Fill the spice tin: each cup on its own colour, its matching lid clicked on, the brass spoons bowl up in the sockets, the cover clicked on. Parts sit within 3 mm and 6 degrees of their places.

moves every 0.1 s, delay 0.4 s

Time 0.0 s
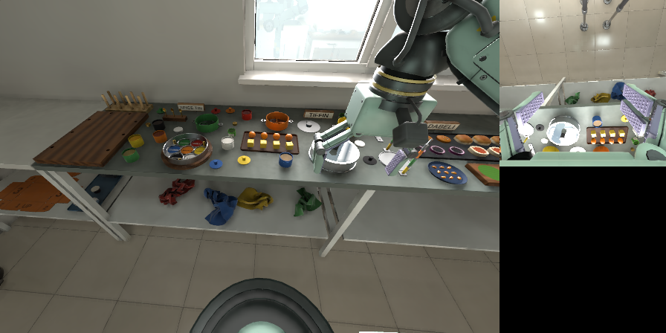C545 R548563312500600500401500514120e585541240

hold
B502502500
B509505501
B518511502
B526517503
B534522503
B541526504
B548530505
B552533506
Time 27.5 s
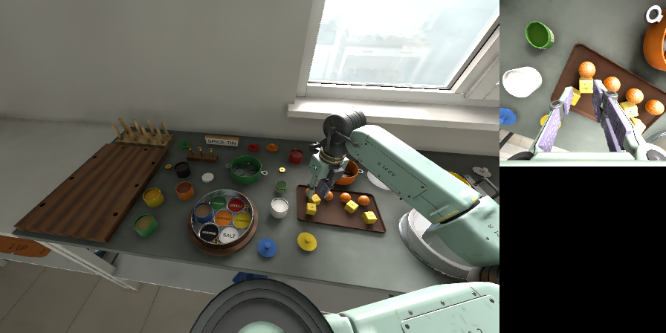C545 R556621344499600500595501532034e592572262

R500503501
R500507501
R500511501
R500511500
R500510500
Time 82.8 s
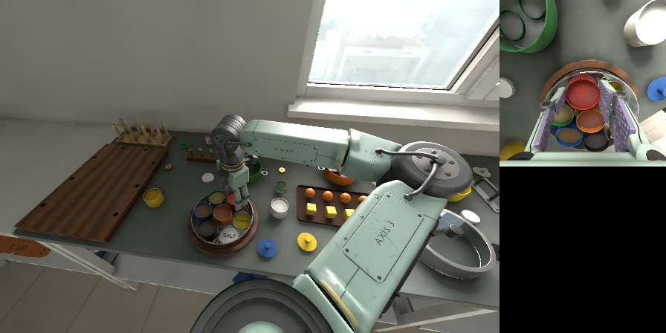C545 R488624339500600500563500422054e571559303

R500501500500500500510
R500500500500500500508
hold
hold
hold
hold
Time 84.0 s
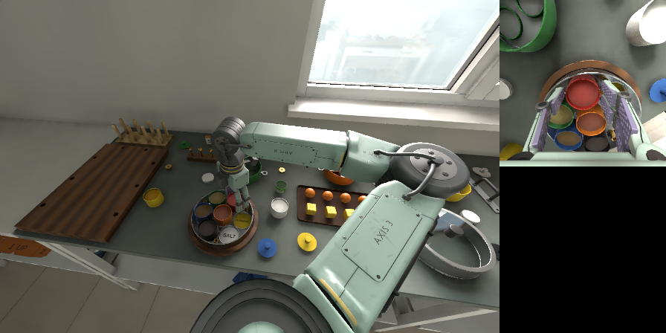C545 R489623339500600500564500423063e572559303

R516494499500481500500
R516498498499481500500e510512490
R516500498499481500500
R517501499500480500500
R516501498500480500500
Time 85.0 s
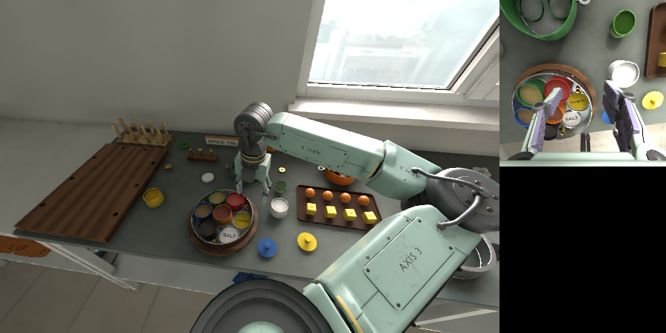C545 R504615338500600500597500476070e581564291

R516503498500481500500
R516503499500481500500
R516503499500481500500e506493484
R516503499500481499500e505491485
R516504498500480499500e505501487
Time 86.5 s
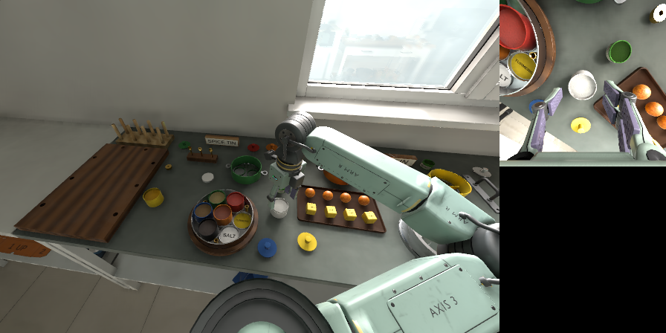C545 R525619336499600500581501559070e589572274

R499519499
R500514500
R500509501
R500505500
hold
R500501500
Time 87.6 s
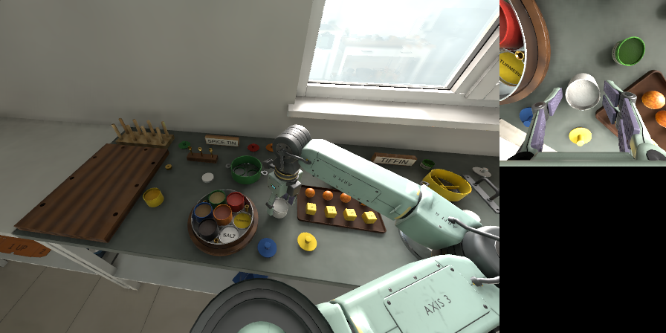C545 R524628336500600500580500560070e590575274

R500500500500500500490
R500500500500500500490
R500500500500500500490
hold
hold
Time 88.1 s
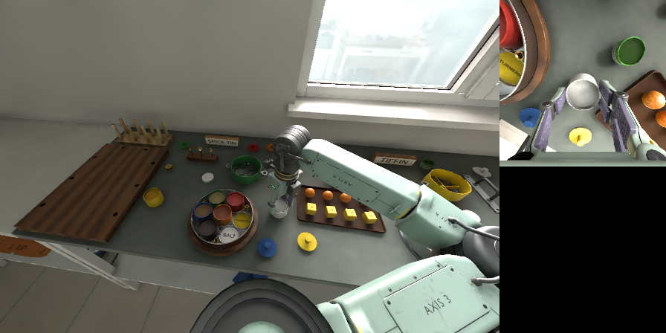C545 R524628336500600500580500560055e590575274

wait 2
R499492499
R497484498
R495479497
R494476497
R493476496
R492478495e498481501
R489480494e496472500
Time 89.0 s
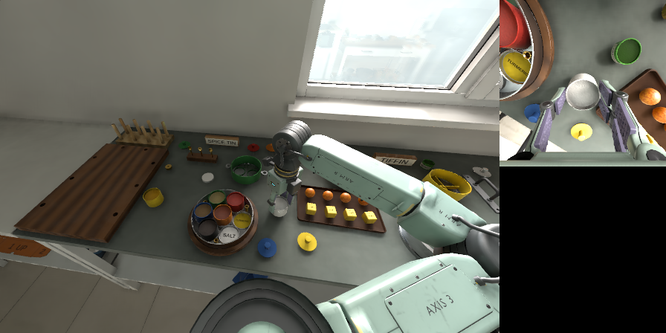C545 R523622335500600500580500560054e589572275

R484483491e495475502
R474488485e494483508
R464493480
R456498475
R455502474
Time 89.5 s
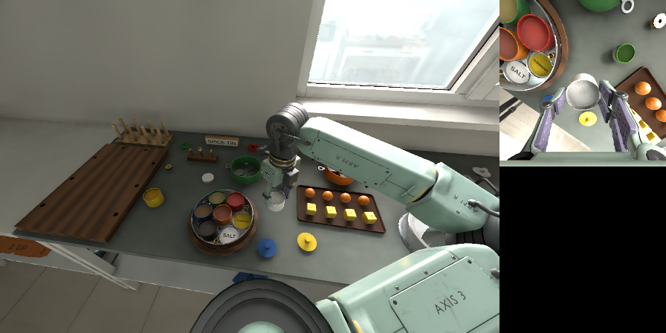C545 R518611332501600500580500560054e587561276

R454505473e484491530
R456507475e481498535
R465507480e482500531
R476506487e487498521
R488504493
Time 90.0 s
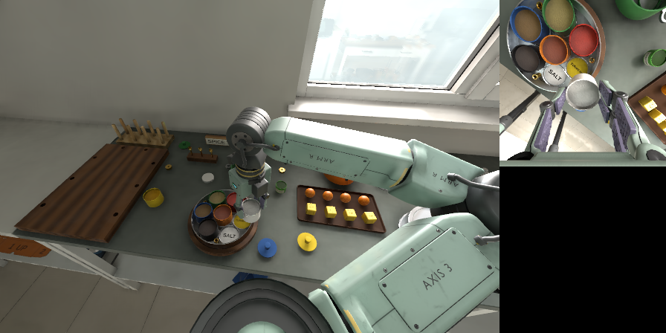C545 R496610319501600500580499560054e580554288

hold
hold
hold
hold
R500508500
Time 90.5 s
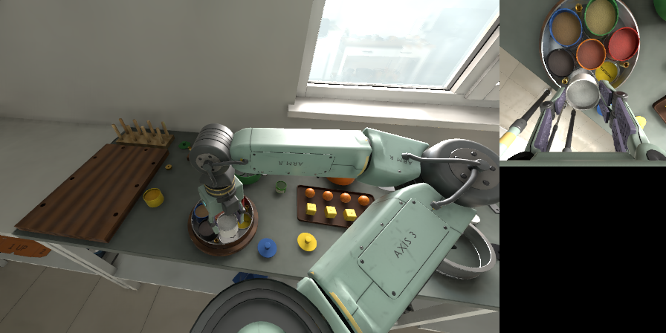C545 R485613313501600500580500560054e574553298

R500516500
R500520500
R500518500
R500515500
R500511500
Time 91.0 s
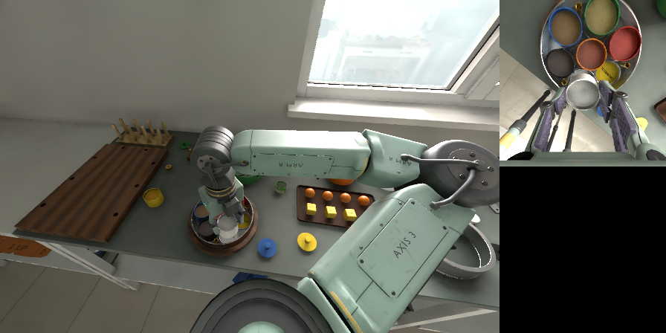C545 R485616313500600500580500560054e574554298

R500509500
R500507500
R500504500
hold
hold
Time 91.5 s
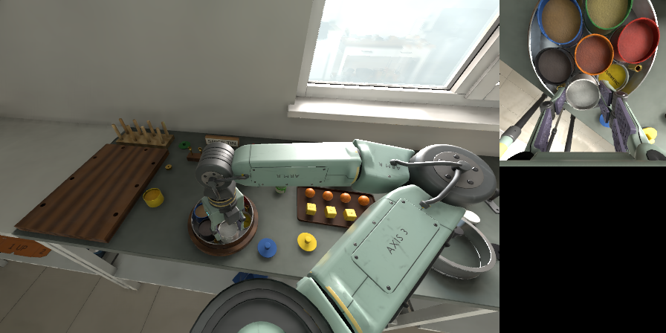C545 R485624313500600500580500560054e574557299

R500500500500501501510
R500500500500501501508
R500500500500500500500
hold
hold
hold
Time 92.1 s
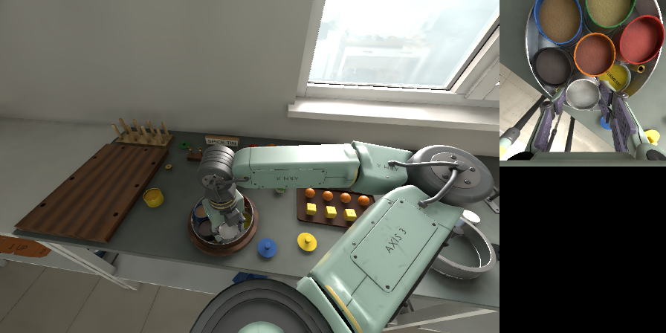C545 R485625313500600500581501559058e574558299

R500491501
R500483503500501500460
R498477510500503500460
R495478520500505500460
R492486533500507500460
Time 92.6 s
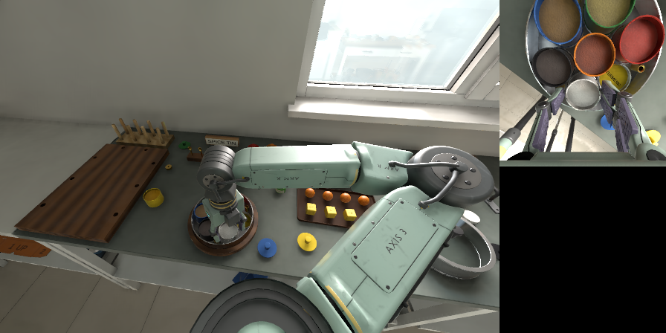C545 R485625313500600500580500559063e574557299

R490495543500510500500
R490502546500511500500
R490505544501510500500
R492505534501508500500
R494504524501506500500
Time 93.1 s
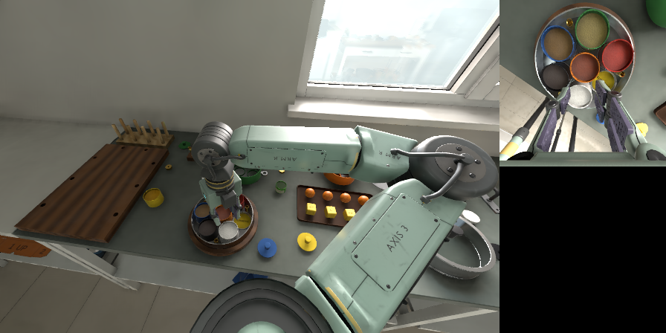C545 R482615323500600500585500552034e569553303

R497503512
hold
hold
hold
hold
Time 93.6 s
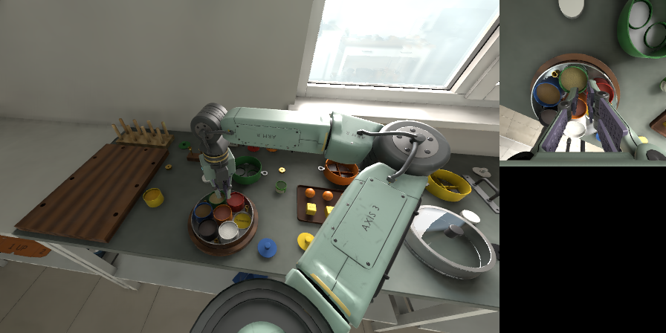C545 R478617342500600500592500539015e563553310

hold
B500503500
B500509500
B500516500
B499522500
B499527500
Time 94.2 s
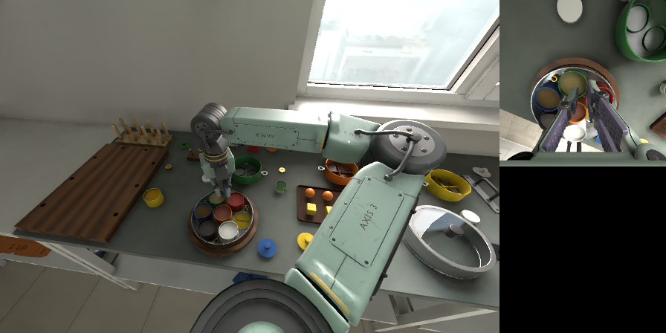C545 R478617342500600500592500539015e563553310

B499531500
B499535500
B499538500
B499541500
B499542500
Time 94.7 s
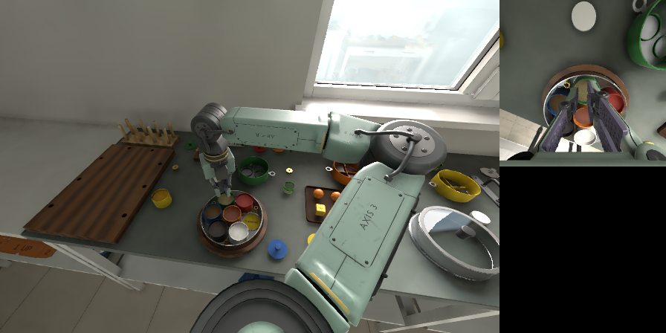C545 R478617342500600500592500539015e561553311

B499542500
B500541500
B500539500
B499535500
B499531500
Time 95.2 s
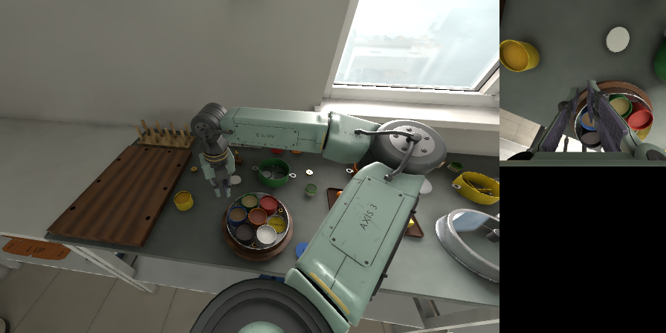C545 R478617342500600500592500539015e561553310

B499527499
B500522500
R501500500 B500516500
B500509500
hold
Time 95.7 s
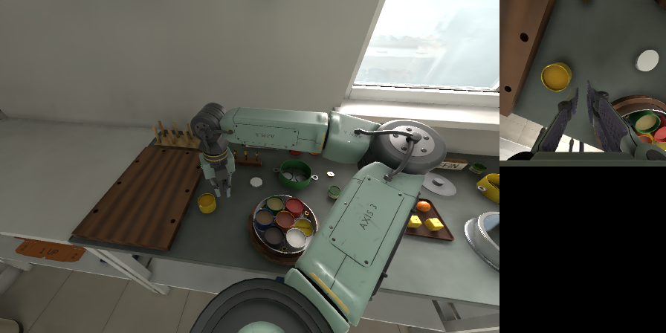C545 R478617342500600500592500539015e562553310

hold
hold
hold
R500501500
R501509500
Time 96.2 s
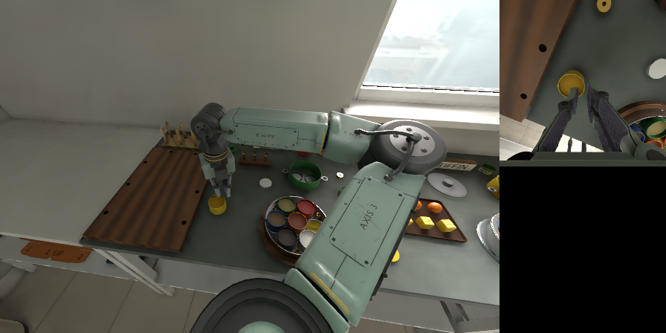C545 R478617342500600500592500539015e563553310

R501518499
R501519499
R500515500
R500509500
R500505500
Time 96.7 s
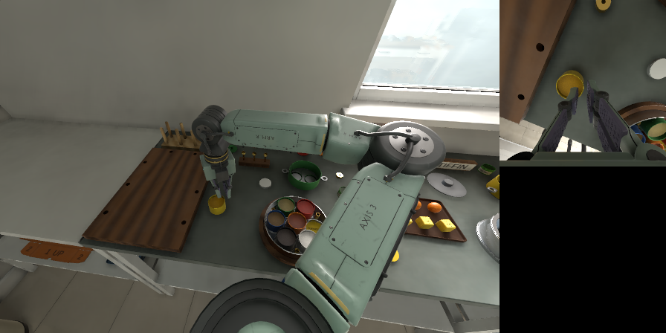C545 R478621342500600500592500539015e563555311

R500502500
hold
hold
R500500500500500500485
hold
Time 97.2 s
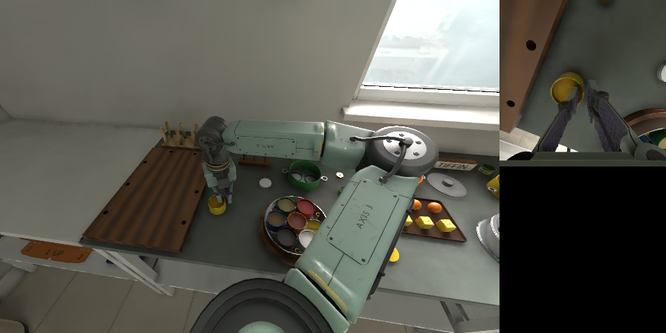C545 R478626342500600500592500539015e563557311

hold
hold
hold
hold
hold
hold
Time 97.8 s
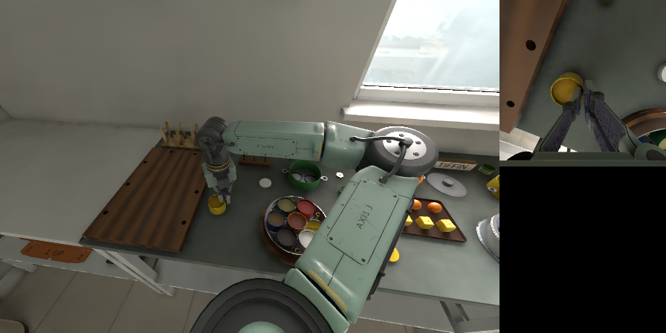C545 R478626342500600500592500539002e563557311

hold
hold
R501500500
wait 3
R501493499
R503484499
R505478498
R507477498
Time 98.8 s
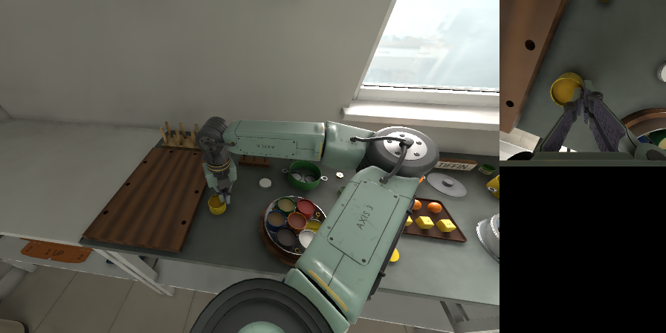C545 R479626342500600500592500539002e564557311

R508477498
R509478498
R512478497
R517481495
R530485492
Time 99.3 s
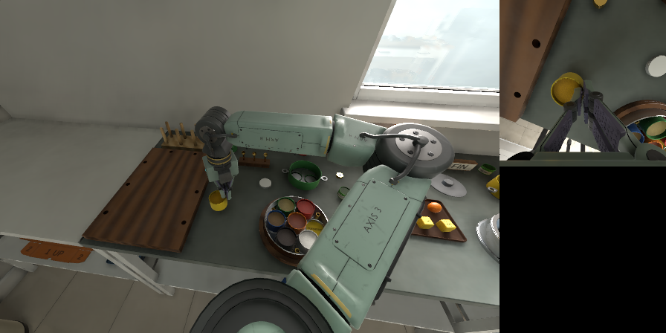C545 R481617341500600500592500539002e566552307

R541490489
R550493487
R552496486e529513455
R553498486
R552500486
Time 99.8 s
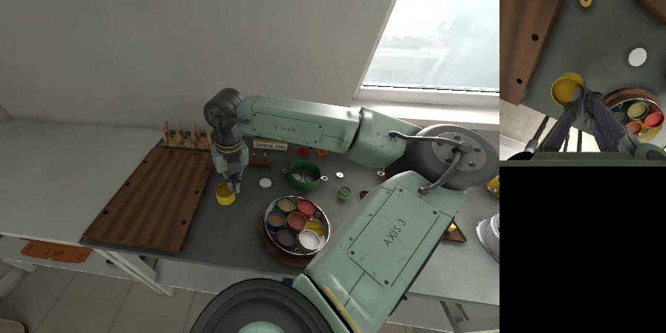C545 R492607338500600501592500539002e575550295

R552502486
R553503485
R553505485
R552506486e506500450
R550507487e502496453
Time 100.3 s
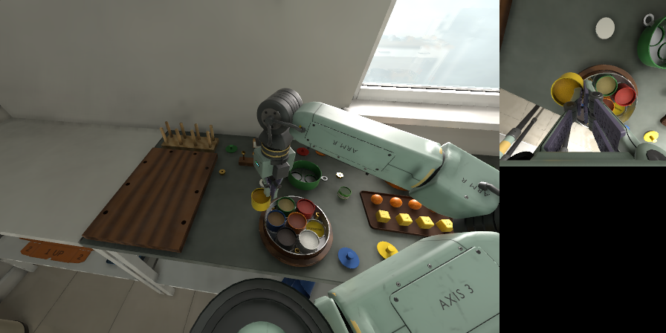C545 R520605331499600501592500539002e588557269

R548508487
R538508490
R526506493
R513503496
hold
